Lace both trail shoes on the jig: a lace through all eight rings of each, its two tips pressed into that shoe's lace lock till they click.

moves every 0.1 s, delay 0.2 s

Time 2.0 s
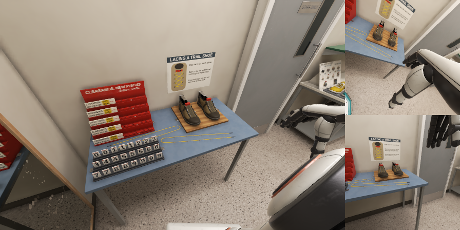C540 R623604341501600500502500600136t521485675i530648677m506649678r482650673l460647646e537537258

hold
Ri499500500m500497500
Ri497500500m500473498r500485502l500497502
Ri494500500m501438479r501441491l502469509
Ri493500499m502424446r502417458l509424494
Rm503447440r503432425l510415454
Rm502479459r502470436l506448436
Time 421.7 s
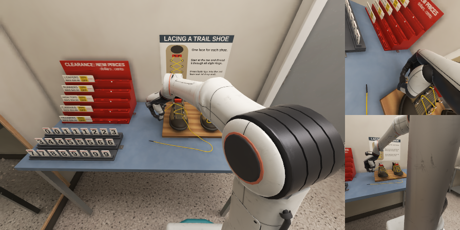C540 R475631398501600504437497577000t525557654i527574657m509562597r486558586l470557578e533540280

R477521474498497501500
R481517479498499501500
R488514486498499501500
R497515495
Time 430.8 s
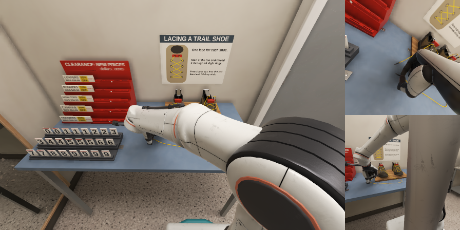C540 R473644375500600500522500598000t524557655i526575657m510561596r487557585l471557577e532538269

Rm500501496r500501497l500501497
R506492499500499500500
R514480499500498500500
R522468500500498501500t503520488m499502498r499502499l500501499
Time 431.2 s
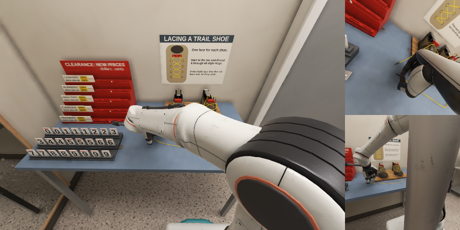C540 R474644375500600500521500598000t525557655i527575657m510562591r486558581l470558573e532538269

R527461500501497501500
R528464501
R528471503501499499500r500502499
R529478505503499499500
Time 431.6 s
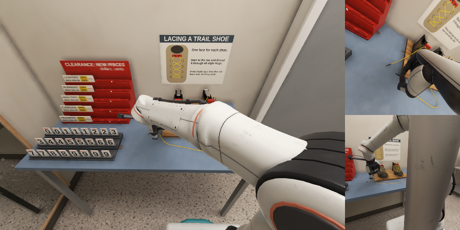C540 R483630375499600501518499598000t525557655i527575657m509564589r486560580l469559572e540537259

R531482506504500499500
R533486508505500498500
R535490511506501498500
R540494513507502498500
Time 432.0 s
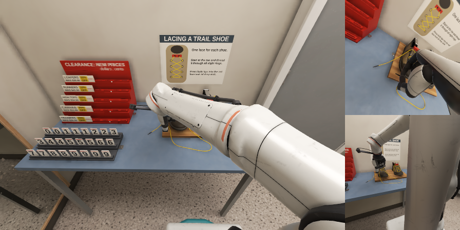C540 R496621378500600505517495598000t525557655i527575657m509564589r486561579l469559572e544537251

R547495516509502498500
R546496517510502498500
R539495516509502498500
R523494515508502498500
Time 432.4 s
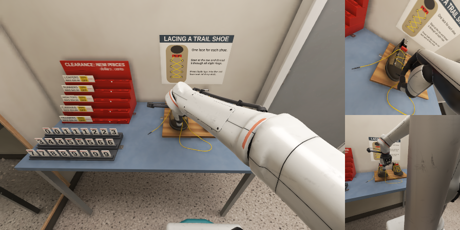C540 R515618385503599516518483597000t525557655i527575657m509564589r486561579l469559572e544538246

R506493515507502498500
R489492515505501498500
R476490515504500498500
R472494514504500499500
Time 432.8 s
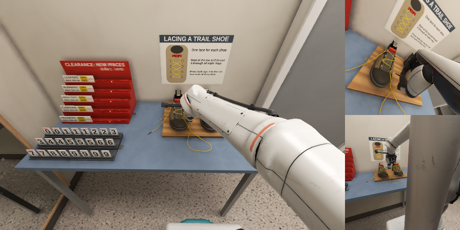C540 R522615393505596526520473594000t525557655i527575657m509564589r486561579l469559572e543538247

R477504510504500499500
R486517506504500500500
R495529502503500500500
R500533500503499500500
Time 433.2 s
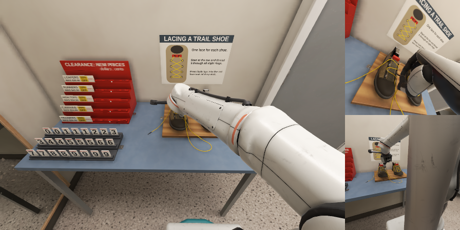C540 R512615398507595531519468593000t525557655i527575657m509564589r486561579l469559572e542537254

R501528500
R501517505
R502506512501500500500
R502501513
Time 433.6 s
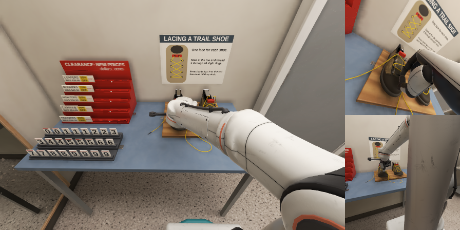C540 R511628399507594534519465592000t525557655i527575657m509564589r486561579l469559572e540537259

R501499506
hold
hold
hold
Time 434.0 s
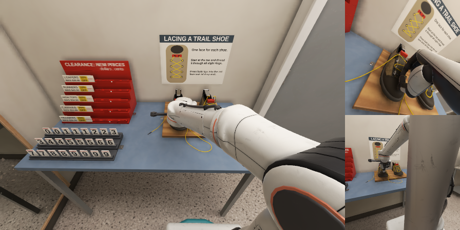C540 R511628403507594535519465592000t525557655i527575657m509564589r486561579l469559572e539537262

hold
R500499500
R501500501
R501500501
R500499500
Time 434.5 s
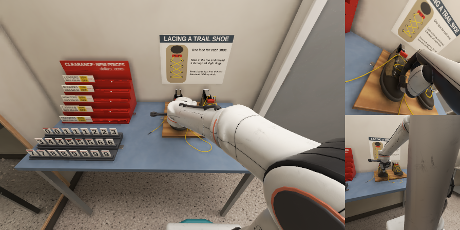C540 R511628404507593535519464592000t525557655i527575657m509564589r486561579l469559572e539537262

R497499500
R495500500
R496500500
hold
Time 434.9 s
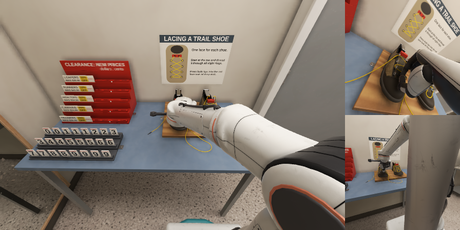C540 R510629404507594535519465592000t525557655i527575657m509564589r486561579l469559572e539537263

hold
hold
R497499500
R494499501
R495500501
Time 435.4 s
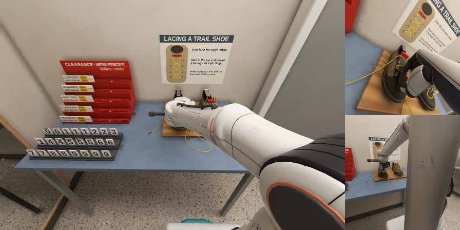C540 R509629404507593535519465592000t525557655i527575657m509564589r486561579l469559572e538537263

hold
hold
R499499499500500500500
R501499499
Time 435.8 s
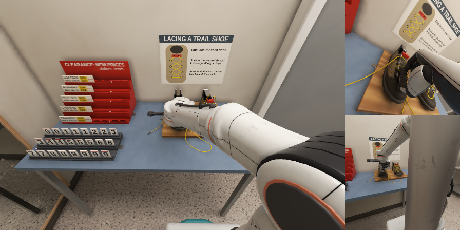C540 R508629404507594535519465592000t524557655i527575657m509564589r486561579l469559572e538537264

R502500500
hold
R500500500
R499499500
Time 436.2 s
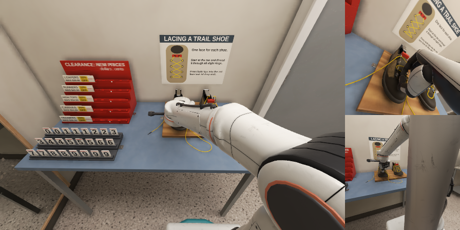C540 R509629404507594535519465592000t524557655i527575657m509564589r486561579l469559572e538537264

R498500500
R496500500
hold
hold
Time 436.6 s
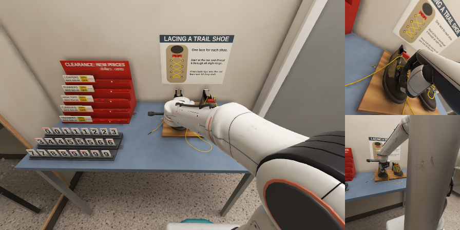C540 R508629405507594535519465592000t524557655i527575657m509564589r486561579l469559572e538537265

hold
R496499500
R492499501
R494499501
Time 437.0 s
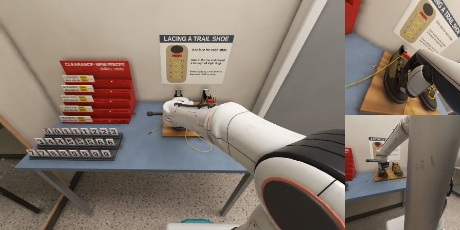C540 R507629405507594535519465592000t524557655i527575657m509564589r486561579l469559572e538537265

hold
hold
hold
hold
hold
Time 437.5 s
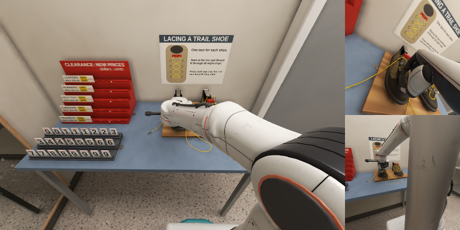C540 R506629405507594535519465592000t523558655i527575657m509564589r486561579l469559572e537537266

Rt504518490i503484489m500499502r500500501l500500501
Rt502507495i501494495m500497505r500499502l501500504
Rt501495500i499506499m500499509r500498507l501497509
Rt501491501i498510500m500498509r500497508l501497507
Rt502489501i498511501m500500505
Rt503490501m500498506l500500502
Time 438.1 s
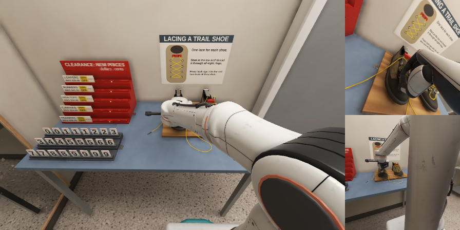C540 R506629405507594535519465592000t522557653i526577655m509562596r486559585l469557578e537537266

Rt505492501i500502500m500499505r500500503l500500502
Rt501499500i500499500m500500503l500500502
R502496498t499502500m500501502r500500503l501500502
R504491497t499503500i500498500m500501502r500500503l501500502
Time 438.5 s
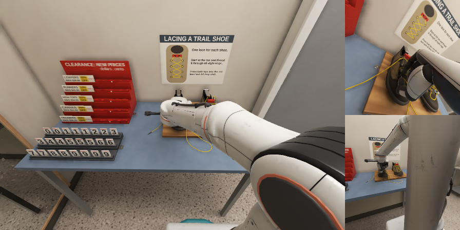C540 R505629405507594535519465592007t525545655i525587657m509560603r486558590l469556582e537537266

R506488496m500501502
R507489496t500501500r500499502l500499501
R506493496
hold
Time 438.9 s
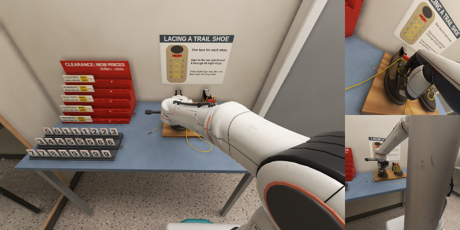C540 R507625404507593535519464592004t524548655i525585657m509561605r486558593l470556584e539537262

R501499499
Rl501500500
hold
hold
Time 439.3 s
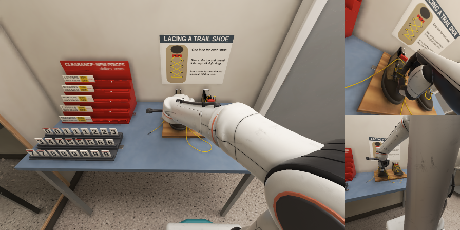C540 R508624403507594535519465592003t524548655i525585657m509561605r486557594l470555585e539537261

R491501500500495493500
R482504500501491486500
R481506500501491486500
R486506501501493490500
R494509502500495494500
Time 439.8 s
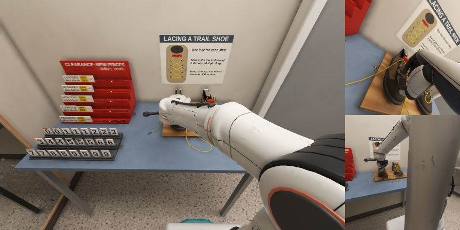C540 R503625404516592536506462592003t524548655i525585657m509561605r486557594l470555585e537537265

R500511502
R502507501
hold
R501499499
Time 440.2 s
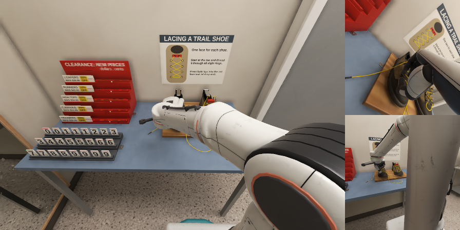C540 R501630405521590537498462593003t524548655i525585657m509561605r486557594l470555585e536538268

hold
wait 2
R501499501t500505500i501495500
R501499502
Ri501495500
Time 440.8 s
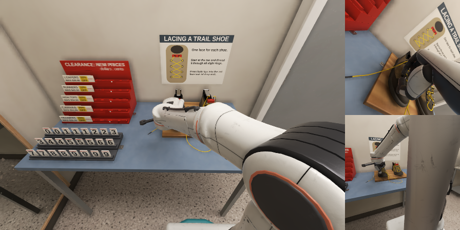C540 R501630405521590538498462592003t524548655i525585657m509561605r486557594l470555585e536538268

Rt500503500i500495500
Rt500503500i500495500
Rt500504500i500495500
Rt500504500
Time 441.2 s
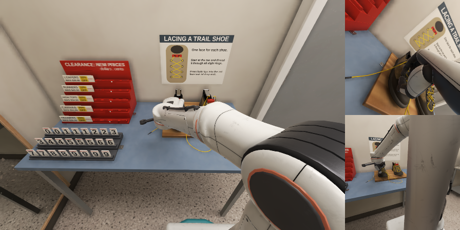C540 R501630405521590537498462593000t524554655i526578657m509561605r486557594l470555585e536538268

Rt500504500
Rt500502499i501496498r500500499
Rt501505497i502492496m500500496r500500496l500501497
Rt501509495i502489494m500499495l501500496
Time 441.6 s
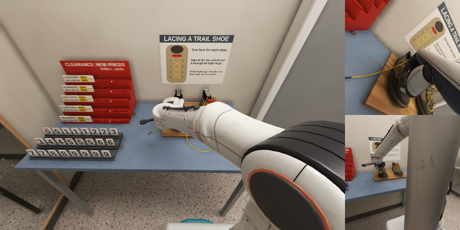C540 R501630405521590537498462592000t524557655i526576658m509561605r486557594l470555585e536538268

Rm500500495r500500496l501501496
Rt501507496i501493496m500500495r500500496l501501496
R500499499t501504498i501496498m500500495r500500496
R494499500501500503500t501503498m500501497r500501497l500501497
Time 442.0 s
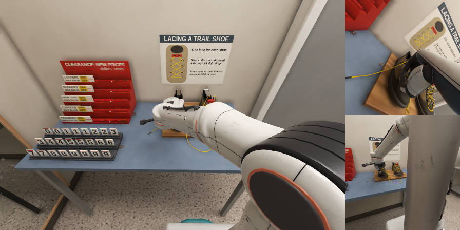C540 R501630405521590537498462593000t524558655i527574657m509561600r486557589l470556580e536538268

R488499500501500506500
R486499500500500507500t501504498m500501501r499502499l500500501
R488498500500500506500
R493499500
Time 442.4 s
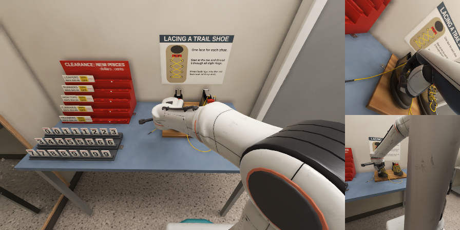C540 R497630406516591538500461592000t524557655i527573657m509562596r486558586l470558577e535538269

Rr500500501
hold
hold
R498499495497493500500
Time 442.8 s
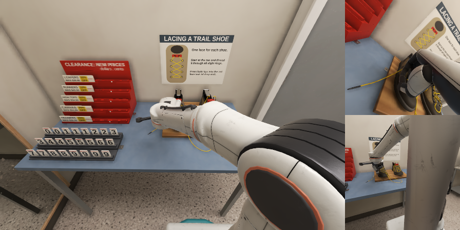C540 R494630406512592538502461592000t524557655i527574657m509562597r486558586l470557578e535538269

R496498490494486499500
R496497487494483499500
R496497489495485499500
R497497493496489500500
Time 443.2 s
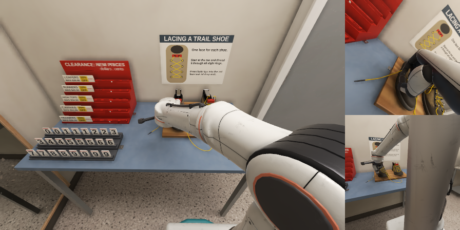C540 R492630402508594533486468594000t524557655i527574657m509562597r486558587l470557579e537537265

R497497494496491500500
R497498494496491500500
R498498494496491500500
R498498494496491499500
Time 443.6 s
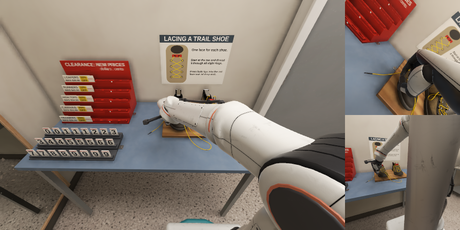C540 R491629399505596529471474592000t524557655i527574657m509562597r486558587l470557579e539537263

R497498494497492499500
R497498493497492500500
R497498493496491500500
R497498494496491500500
